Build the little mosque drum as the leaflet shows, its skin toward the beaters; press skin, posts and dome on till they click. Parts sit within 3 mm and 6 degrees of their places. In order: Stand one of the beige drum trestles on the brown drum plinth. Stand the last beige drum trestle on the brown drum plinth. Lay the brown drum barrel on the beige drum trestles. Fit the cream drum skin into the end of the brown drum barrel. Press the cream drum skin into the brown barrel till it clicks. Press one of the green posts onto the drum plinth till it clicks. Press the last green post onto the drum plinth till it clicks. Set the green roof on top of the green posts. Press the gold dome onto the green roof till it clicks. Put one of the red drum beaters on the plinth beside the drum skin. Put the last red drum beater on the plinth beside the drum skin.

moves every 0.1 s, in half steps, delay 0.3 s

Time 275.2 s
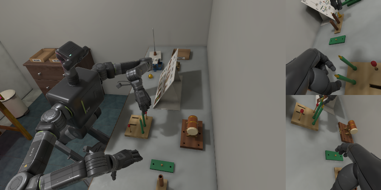C541 R454690344500600500566500575096t515480619i521614619m504615621r487615617l472612597e367662314 L472695430500600500461500592011t515472625i515435626m507456575r490460566l479461560e481672526

Lt500495500i501507500
Lt500498499
Lt501495498i501507497m500500499l500500499
Lt501490497i502510496m500500497r500500497l501500497
Lt502488496i502510495
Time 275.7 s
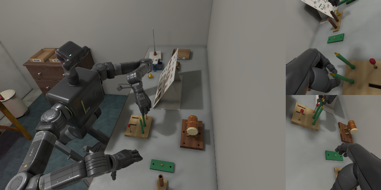C541 R454690344500600500566500575096t515480619i521614619m504615621r487615617l472612597e367662314 L472697430500600500461500592003t515467625i516443627m507456575r490460566l479461560e480674526

Lt501487496m500500497r500500497l501500497
Lt501488497m500500497r500500497l501500497
L499486502t501486496i502515495m500500497
L499462502m500500497r500500497l500500498
L501442502t502486495i503516494m500500497r500499497l500500498
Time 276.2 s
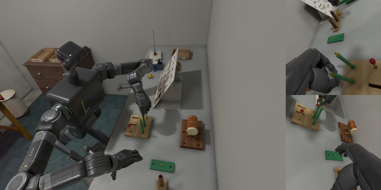C541 R454690344500600500566500575096t515480619i521614619m504615621r487615617l472612597e367662314 L472697430500600500461500592001t515466624i516443625m507456570r490460562l479461556e480674526

L502430499m500500497l500500498
L518420497502496499500
L541412490502490499500m500500497r500499498l500499499
L558408485500486500500
L566406483500484500500
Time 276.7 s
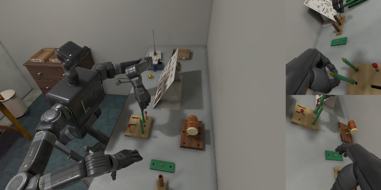C541 R454690344500600499566500575096t515480619i521614619m504615621r487615617l472612597e367662314 L474683430500600500460500592001t515466624i518444626m507456566r490459558l479461553e483666523

L574414483499482498500m500499498r499499499l500499499e505444467
L584426480499480498500
L595442477499476498500
L601460475499474498500
L609476473499474498500t503485495r500499499l500499500
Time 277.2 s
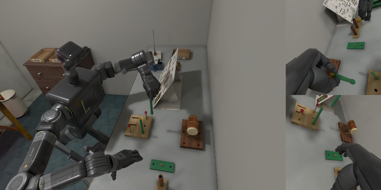C541 R454690344500600500566500575096t515480619i521614619m504615621r487615617l472612597e367662314 L492661425500600501447499585002t515466624i518444626m507455563r490458556l478459551e484652513

L611490472499474498500
L613498472499472498500
L611500474499472498500
L609500473499472498500
L609504473499474496500
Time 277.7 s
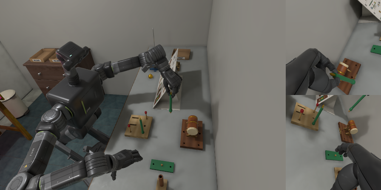C541 R454690344500600499566500575096t515480619i521614619m504615621r487615617l472612597e367662314 L520655417499600501429498570002t515466624i518444626m507455562r490457556l478458551e485646499

L601514475499476496500
L590536478499478496500t504485495
L574556483499480496500
L553584489499486496500
L530602496499492498500e510552497
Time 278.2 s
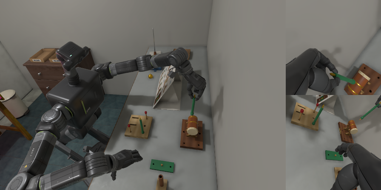C541 R454690344500600499566500575096t515480619i521614619m504615621r487615617l472612597e367662314 L547658410499600501415498553002t515466624i518444626m507455562r490457556l478458551e481641478

L513614501e520564526
L503602503
L499578502499500498500
L498546501
L496524501
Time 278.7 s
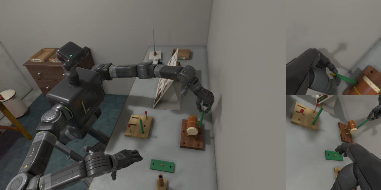C541 R454690344500600499566500575096t515480619i521614619m504615621r487615617l472612597e367662314 L555684408499600501412499547002t516466624i518444626m507455562r490457556l478458551e482653477

L497514503
L499506504
L499502504
hold
hold
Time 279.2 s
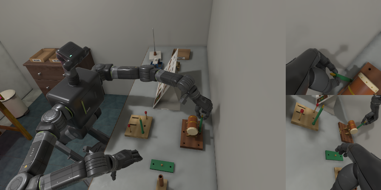C541 R454690344500600500566500575096t515480619i521614619m504615621r487615617l472612597e367662314 L555691408500600501412500547002t516466624i518444626m507455562r490457556l478458551e483658479

L499500502
L499508502
L498518501502500499500
L497522503
L497520503
L499516504
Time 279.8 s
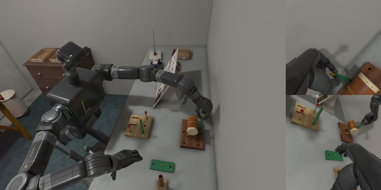C541 R454690344500600500566500575096t515480619i521614619m504615621r487615617l472612597e367662314 L555693408500600501412500547002t516466624i518444626m507455562r490457556l478458551e483660479

L499512502
hold
hold
L498500501
L498494501
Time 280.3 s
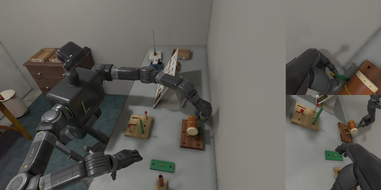C541 R454690344500600500566500575096t515480619i521614619m504615621r487615617l472612597e367662314 L555697408500600501412500547002t516466624i518444626m507455562r490457556l478458551e484662479

L497492503
L497492503
hold
hold
hold
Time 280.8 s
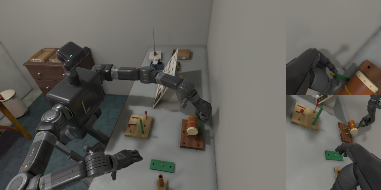C541 R454690344500600500566500575096t515480619i521614619m504615621r487615617l472612597e367662314 L555697408500600502412499547002t517466624i518444626m507455562r490457556l478458551e484661479

L499498502t502489497i500511496
Lt501496499i500504499
Lt500501500i500499500
Li501499500
Lt501502500i501499500
Lt500502500i500498500
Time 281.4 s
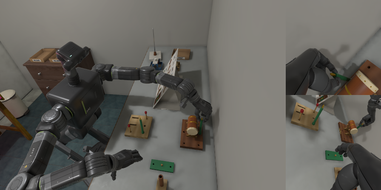C541 R454690344500600500566500575096t515480619i521614619m504615621r487615617l472612597e367662314 L555697408500600501412500547003t516467624i517443626m507455562r490457556l478458551e484661479

Lt500505500i499493499m500501502r500501501l500501501
Lt499507500i498490499m500501506r500501502l500500503
Lt499505500i498492500m500500507r500502506l500501504
Li499497500m500500506r500501504l501502506
L499496502m499500506r500501507l501502504
L499484502m499500502l501500502
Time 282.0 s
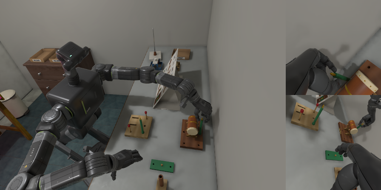C541 R454690344500600500566500575096t515480619i521614619m504615621r487615617l472612597e367662314 L555697408500600501412499547014t516474624i516433625m507456566r490458557l478458553e483661479

L497470503m500500502r500501503l501500502
L497456503m500500502r500500502
L498448501m500500502r500500501
L499454502l500501501
L499466502m500500501
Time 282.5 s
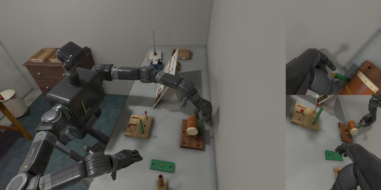C541 R454690344500600500566500575096t515480619i521614619m504615621r487615617l472612597e367662314 L555693408500600501412499547016t515475624i516432625m506456572r490460565l479460559e483659478

L497482503
hold
hold
hold
L479496506500506500500
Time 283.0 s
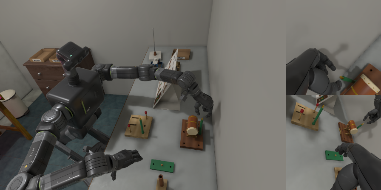C541 R454690344500600500566500575096t515480619i521614619m504615621r487615617l472612597e367662314 L555685408500600501412499547016t515475624i516432625m506456574r490460566l478461560e482655476

L454496507500514500500e511510553
L427496513498524501500
L408498514498530501500
L396498515498532501500
L392498514501534502500
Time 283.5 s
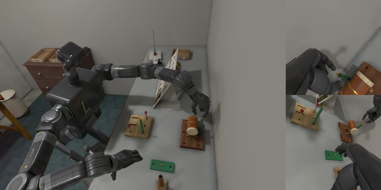C541 R454690344500600500566500575096t515480619i521614619m504615621r487615617l472612597e367662314 L547684409501600501416500555016t515475624i516432625m506456574r490460566l478461560e485657486

L394496514501534502500e501514554
L391498512501534502500e499510548
L391498512499534502500e498510542
L392498514499536504500
R501498502500500500500 L394496514501536502500
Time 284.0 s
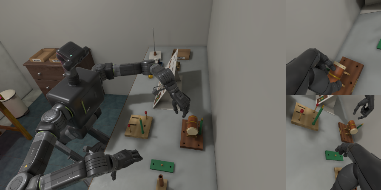C541 R454690344500600500566500575096t515480619i521614619m504615621r487615617l472612597e367662314 L520684412502600500436501577016t515475624i516432625m506456574r490460566l478461560e486662503

L392498514501534502500
L391496512501534502500
L394496514499534502500
L398496513499534502500
L404496513501532502500e500500506
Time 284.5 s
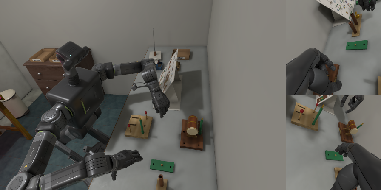C541 R454690344500600500566500575096t515480619i521614619m504615621r487615617l472612597e367662314 L492684415501600500462501592016t515475624i516432625m506456574r490460566l478461560e485665510

L424496509501524502500
R499496502 L446498507501516502500
L472498504501510502500
L488498503
hold
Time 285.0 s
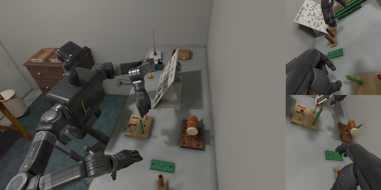C541 R454690344500600500566500575096t515480619i521614619m504615621r487615617l472612597e367662314 L471683417500600500485500599016t515475624i516432625m506456574r490460566l478461560e485665512

hold
L499514502
L501532502
L501548502
L501552502498500501500t500497500i500502500
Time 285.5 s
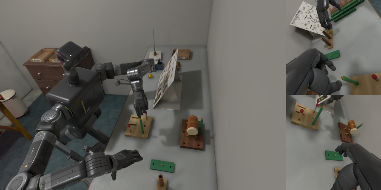C541 R454690344500600500566500575096t515480619i521614619m504615621r487615617l472612597e367662314 L469684417500600500487500599016t515475624i516432625m506456574r490460566l478461560e485666512

L499546502t500495500i500505500
L499536502
L499520502t500495500i500505500
Li500505500
Lt499496500i500505500
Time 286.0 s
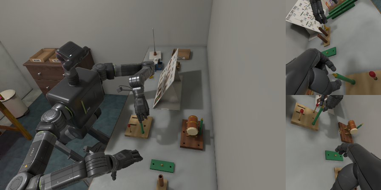C541 R454690344500600500566500575096t515480619i521614619m504615621r487615617l472612597e367662314 L469696417499600499487501599010t516471624i516436625m506456574r490460566l478461560e484673514

Lt499496500i500505500
Lt500496500i501505500
Lt500498499i500503499
Lt501494498i501507497m500500498r500500498l500500498
Lt501490496i501510496m500500497r500500497l501500497
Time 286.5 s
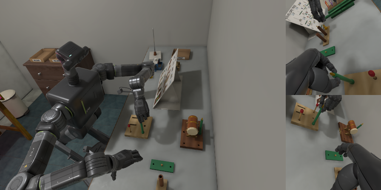C541 R454690344500600500566500575096t515480619i521614619m504615621r487615617l472612597e367662314 L469697417500600499487501599003t515467625i516441626m506456574r490460566l478461560e484674514

Lm500500497r500500497
L499486502t501487496i502512496m500500497r500500497l501499497
L499462502t501487496i502513495m500500497r500500497
L502442501500498500500t501486496m500500497r500500497l501499498
L507432502500496500500m500500497r500500497l500500498
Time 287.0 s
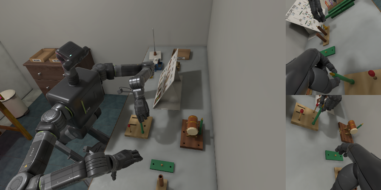C541 R454690344500600500566500575096t515480619i521614619m504615621r487615617l472612597e367662314 L469697417500600499487501599001t515466624i516443625m506456571r490460563l479461557e484674514

L529448500500486500500
L560478499500474500500m500500497r500499497l500500498e502478499
L582500497500464500500
L591508499500460500500m500500497l500499498
L591510497500460500500
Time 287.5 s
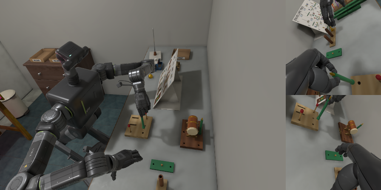C541 R454690344500600500566500575096t515480619i521614619m504615621r487615617l472612597e367662314 L476685417499600499477500597001t515465624i516443625m506456567r490460559l479460553e485666512

L591510497500460500500m500499497r500499499l500499499
L593510496499460498500
L593510496499460498500
L591510497499460498500r499499499l500499500
L591510499499460498500e502490472
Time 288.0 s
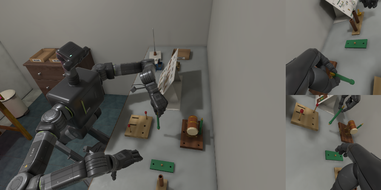C541 R454690344500600500566500575096t515480619i521614619m504615621r487615617l472612597e367662314 L500688415499600499444500583002t515465624i516443625m507455563r490458557l478459551e485666510

L589508497501460498500
L587508498501462498500
L572508498499468498500
L549504498499476498500
L529500500499486498500
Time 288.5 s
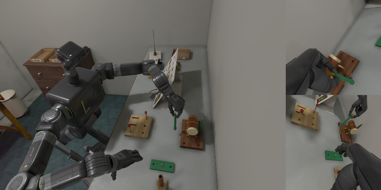C541 R454690344500600500566500575096t515480619i521614619m504615621r487615617l472612597e367662314 L524691414499600500419499558002t515465624i516443625m507455562r490457556l478458551e486664502

L515498502499492498500
L509500502
L504498501499498498500
hold
L499498502
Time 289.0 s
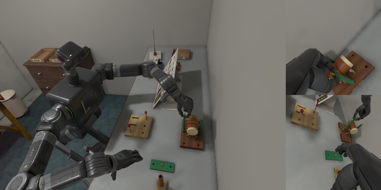C541 R454690344500600500566500575096t515480619i521614619m504615621r487615617l472612597e367662314 L532692413500600500412500547002t515465624i516443625m507455562r490457556l478458551e486664498

hold
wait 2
L499508502
L496518501499500498500
L496522501
L499520502
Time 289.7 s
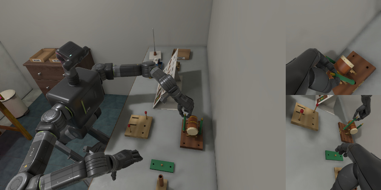C541 R454690344500600500566500575096t515480619i521614619m504615621r487615617l472612597e367662314 L533692413500600500412501547002t515465624i516443625m507455562r490457556l478458551e486664498

L501518504
L499514504
hold
L499504502
L499500502
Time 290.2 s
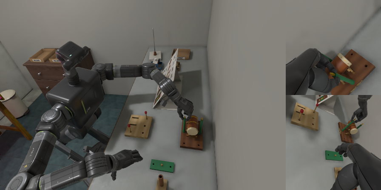C541 R454690344500600500566500575096t515480619i521614619m504615621r487615617l472612597e367662314 L532697413501600499412502547002t515465624i516443625m507455562r490457556l478458551e486667499

L499496502
L499494502
L499492502
hold
hold
L499496502
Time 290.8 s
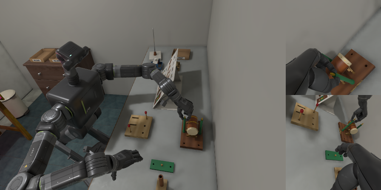C541 R454690344500600500566500575096t515480619i521614619m504615621r487615617l472612597e367662314 L532697413501600500412501547002t515465624i516443625m507455562r490457556l478458551e486667499

L499498502t502490497i502510497
Lt501497499i501503499
Lt500501500i500499500
Lt500501500
Lt499502500i499499500
Lt500502500i500498500
Lt500506500i499494500m500500502r500501501l500501501
Lt500506500i499492500m500503504r501503503l500500503
Lt500505500m500503506r500502506l500501504
Li500496500m500500505l501502506
Lm500500504r500500503
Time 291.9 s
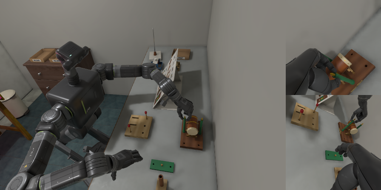C541 R454690344500600500566500575096t515480619i521614619m504615621r487615617l472612597e367662314 L532697413501600499412501547010t515471624i515437625m507455564r490458557l478458552e486667499

Lr500500502l500500502
L499496502m500500502r500500502l500500502
L499484502m500500502r500500502
L499468502m500500502r500500502
L499456502m500500502r500500502l501501501e501472498
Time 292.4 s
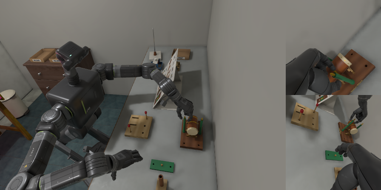C541 R454690344500600500566500575096t515480619i521614619m504615621r487615617l472612597e367662314 L532697413501600499412501547015t515475624i515431625m507457570r490460563l478460558e486667499

L499450502m500500502
L499456502
L497464503m499499501
L497482503
L499492502
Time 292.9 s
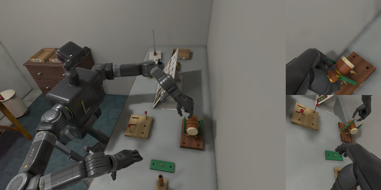C541 R454690344500600500566500575096t515480619i521614619m504615621r487615617l472612597e367662314 L533687413501600499412502547015t515475624i515431625m507457573r490460566l479461560e486661498

Lm500500501
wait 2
Rm500499500
Rt499502501i498498502m499481501r500492502l500499501
Rt499505503i496495503m500449489r500459500l501478510
Rt500507504i495493504m501438468r502432475l505443503
Rt500506503i496494502m502454455r503441454l507432474
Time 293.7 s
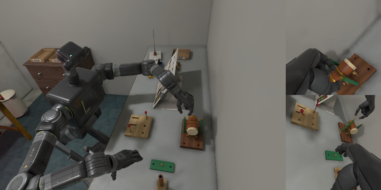C541 R454690344500600500566500575096t515480619i521614620m504613621r487614617l472612597e367662314 L532685413501600499412501547016t515475624i515431626m506457574r490460566l479461560e486660497

Rm501480470r503470456l505454453
Ri499499500m501495488l503485463
Rm501499494r500499493l501499487
Rr500500494l500501496
Rr500500498l500500498
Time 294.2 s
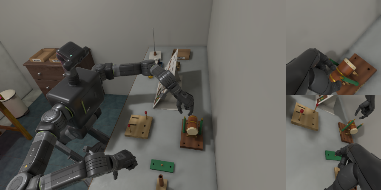C541 R454690344500600500566500575071t515487623i515602625m506544579r490540574l479538568e367662314 L532685413501600499412501547016t515475624i515431626m506457574r490460566l479461560e486660497

Rr500500498
Rr500500498
Rr500500498l500500499
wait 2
Rr500501500
R501498504t500507502i500498501 L497496505
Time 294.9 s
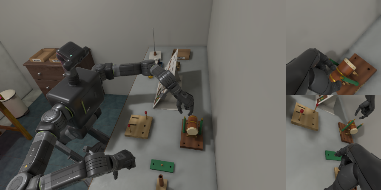C541 R454690344500600500566500575071t515487623i515602625m506544574r490540566l478539559e367662314 L532685413501600499412501547016t515475624i515431626m506457574r490460566l479461560e486660497

R516502512500494500500t500513502i500493501 L494486516
R533506522500488500500t500516501i500489500 L488474531500498500500
R557510532500480500500t500509500i500492500e576500510 L480460547500496500500
R576512539500474500500t500504500i500496500m500500499r500500499e599500517 L474448562499494502500
R586514546500468500500t500501500i500500499m499500500e612506528 L468438571499492502500
R589516547500468500500t500506500i500496500e615506538 L467436574501492502500
R588520545499468498500t501516499i501486500m500500498r500500498l501501498 L467434572502494501500
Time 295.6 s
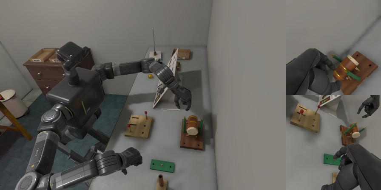C541 R465692349500600500556500583049t515503625i515590626m506544574r490540566l478539559e381662316 L529678422501600499411501545016t515475624i515431626m506457574r490460566l479461560e486658505

R585528544499470498500t500499500i499500500m501500500r500500501l501500500 L467436572502494501500
R576544539499472498500i500504500r500500501 L468440570501494502500
R564562534500476500500 L471442567501494502500
R542576523498484501500 L476454553
R525582514498492499500 L481464537500498500500
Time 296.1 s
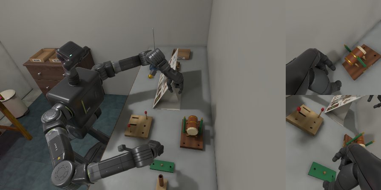C541 R488700360500600501530499595043t515507625i515587626m507544574r490540566l479539559e409665328 L521662440501600499408501539016t515475624i515431626m506457574r490460566l479461560e483651518

R510568505e512526511 L488482518
R502550501499498498500
R498526501
hold
hold
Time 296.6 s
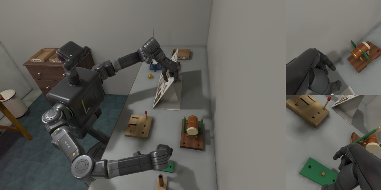C541 R495718364499600500522500597048t515504625i515589626m507544574r490540566l479539559e417672335 L517655449500600499407501537016t515475624i515431626m506457574r490460566l479461560e481649524

hold
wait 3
R498500499 L498498499
hold
hold
hold
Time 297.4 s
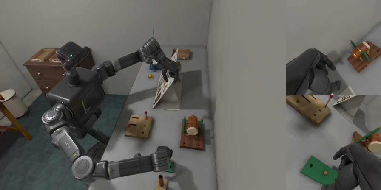C541 R495719364500600500522500598048t515504625i515589626m507544574r490540566l479539559e416673335 L517655448500600499407500537016t515475624i515431626m506457574r490460566l479461560e481649523

R498518501
R500538500t500501500i500499500
R500546500502500499500t500504500i500497500
R499538498
R498524499t500503500i500497500
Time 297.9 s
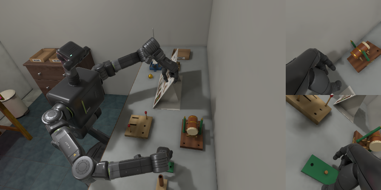C541 R495725364500600500522500598047t515504625i515588626m507544574r490540566l479539559e417675335 L517655448500600499407500537016t515475624i515431626m506457574r490460566l479461560e481649523

Rt500503500i500496500
Rt500503500
Rt500503500i500496500
Rt500503500i500496500
Rt500503500i500496500
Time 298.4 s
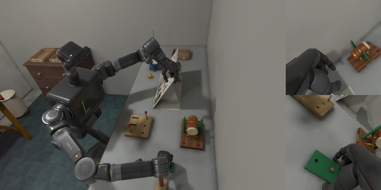C541 R495729363500600501522499598038t515510625i515582626m507544574r490540566l479539559e417678336 L517655448500600499407500537016t515475624i515431626m506457574r490460566l479461560e482649523

Rt500503500i500495500
Rt500504500i500495500
Ri500498500
R498488501i500496499 L498488501
R498468501t501510499i501489498m500500498r500500497l500501498 L498470501
R494442500t501516498i501483497m500500497l500500497 L496456499
R482424497504500499500t501517497m500500497r500500497l501500497e486466481 L496454499e498470486
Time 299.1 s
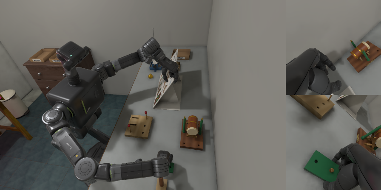C541 R495729363500600501522499598034t515512625i515579626m507544574r490540566l479539559e416678336 L517654448500600499407500537016t515475624i515431626m506457574r490460566l479461560e482648523

R471412494506500498500t501519497i502482497m500500497r500500497l501501498e476464474 L496466501
R464404492510500497500m500500497r500500497l501501498e471466471
R457402489512500497500m500500497r500500497l500500498e462470469 L498496501
R449408488514500498500m500500497r500500497l500500498
R435422483516500498500 L498498501
